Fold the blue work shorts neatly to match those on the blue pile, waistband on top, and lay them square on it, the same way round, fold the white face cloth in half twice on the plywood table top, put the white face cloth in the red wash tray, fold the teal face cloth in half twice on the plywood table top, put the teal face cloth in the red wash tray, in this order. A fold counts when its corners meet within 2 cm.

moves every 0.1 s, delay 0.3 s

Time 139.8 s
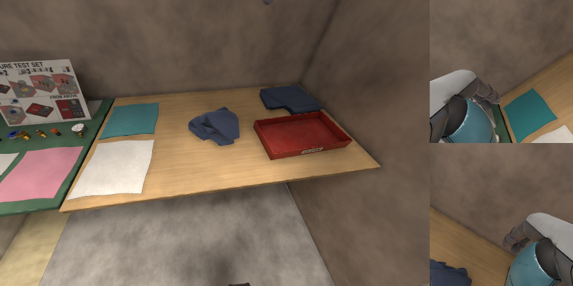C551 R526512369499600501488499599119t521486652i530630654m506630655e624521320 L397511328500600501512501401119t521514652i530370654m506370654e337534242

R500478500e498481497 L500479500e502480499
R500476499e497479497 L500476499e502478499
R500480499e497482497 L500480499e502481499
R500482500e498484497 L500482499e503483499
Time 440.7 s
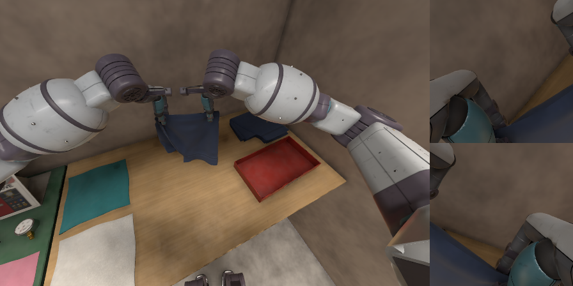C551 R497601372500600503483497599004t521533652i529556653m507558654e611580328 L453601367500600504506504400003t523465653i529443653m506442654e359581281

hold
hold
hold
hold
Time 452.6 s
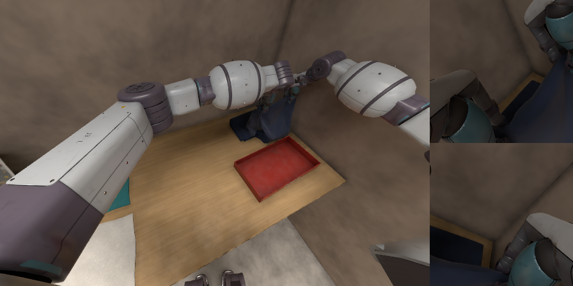C551 R604620430504600504478497598004t522533652i529556653m507558654e651571297 L565620408505600503512503401003t522465653i529443653m506442654e458565333

hold
hold
hold
hold
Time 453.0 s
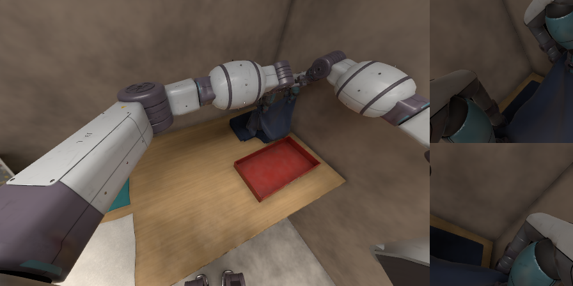C551 R604620430504600504478497598004t522533652i529556653m507558654e651571297 L565620408505600503512503401003t522465653i529443653m507442654e458565333

hold
hold
hold
hold
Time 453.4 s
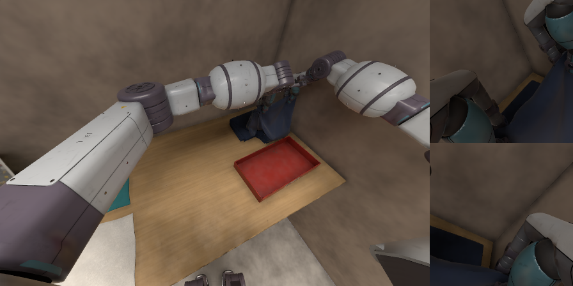C551 R604620430504600504478497598004t522533652i529556653m507558654e651571297 L565620408505600503512503401003t522465653i529443653m506442654e458565333

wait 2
R501496499 L500496499e499495501
R501492498 L501492498e498493501
R501487497 L501487497e499492501
R502485495 L502485496e499493501
R503483494 L502483495e499492501
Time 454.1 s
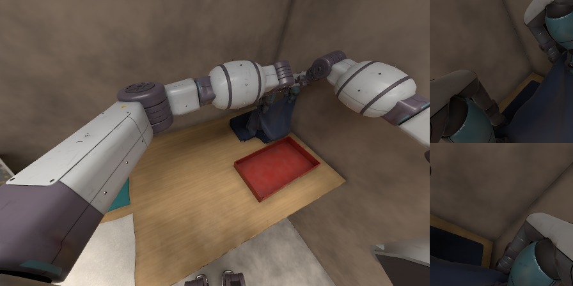C551 R604620429504600504478497598004t522533652i529556653m507558654e651571297 L565620408505600503512503401003t522465653i529443653m507442654e458564333

R503483493500501500500 L503483493e499492501
R503481493 L504482493e499491501
R504482492 L504483492500501500500e500492501
R505484491500500500500 L504484491e500492501
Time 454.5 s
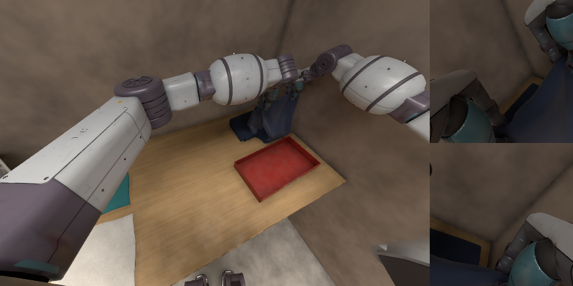C551 R605614428504600504478497598004t522533652i529556653m507558654e653569295 L566614406505600504512503401003t522465653i529443653m507442654e458561334

R504485490 L504484491
R504487489 L505486490500500500500
R506487488 L506487488
R507487487 L507487487
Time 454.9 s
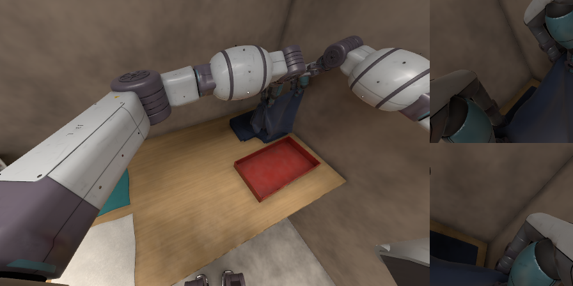C551 R606606424504600505479496598004t522533652i529556653m507558654e655566293 L567607403505600504511503401003t522465653i529443653m507442654e457557334

R506488486 L507488486e503492500
R506489486 L506489486e502484501
R506491487 L506490487e501478501
R505495489 L505493490e501484501
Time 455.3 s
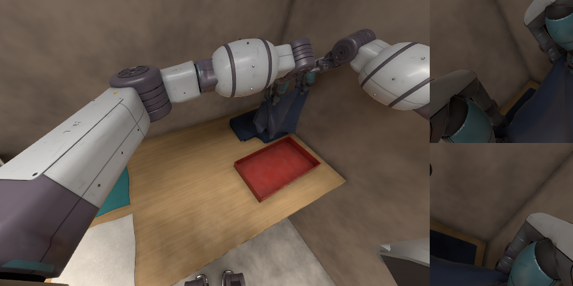C551 R608601419504600505479496598004t522533652i529556653m507558654e659563288 L570601398505600504511504401003t522465653i529443653m506442654e458555335

R504496493 L504495492e501492500
R502498497
L500498499
hold
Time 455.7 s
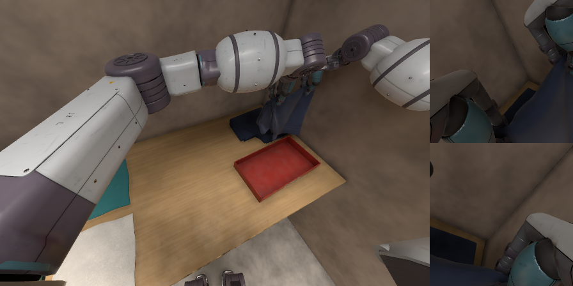C551 R611597414504600505479496598004t522533652i529556653m507558654e662561284 L572597393505600504511504401003t522465653i529443653m507442654e459548335

hold
L500499500
hold
R500499499
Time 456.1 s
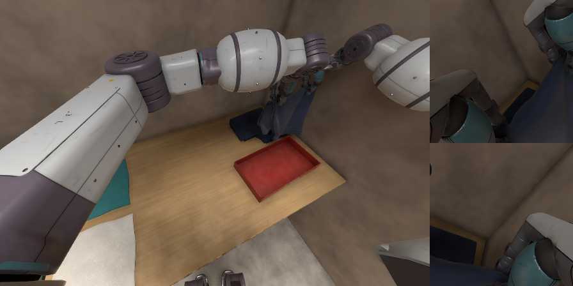C551 R611597413504600505479496598004t522533652i529556653m507558654e662560283 L573597392505600504511503401003t522465653i529443653m506442654e459547335

hold
hold
hold
hold
